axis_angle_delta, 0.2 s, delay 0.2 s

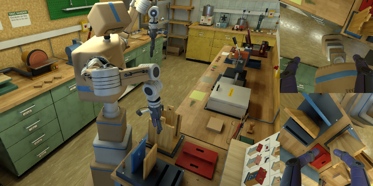R 339 -354 200, 11 7 -99, -40 91 2, 34, tips 0 -25 146, 0 25 146. L 272 129 427, 0 0 -100, 0 -100 0, 126, tips 0 75 146, 0 -74 147. Base. Camera 353 -1064 813, -12 85 -51, 99 14 1

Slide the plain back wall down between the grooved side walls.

right position: -1.2 -6.1 -1.8; rotation: -0.07 0.03 1.00 27.6; gripper: 3.4; thumb: 0.0 0.0 0.0; index: 0.0 0.0 0.0
left position: 0.0 0.0 0.0; rotation: 1.00 0.05 -0.04 0.1
base: 0.0 0.0 0.0
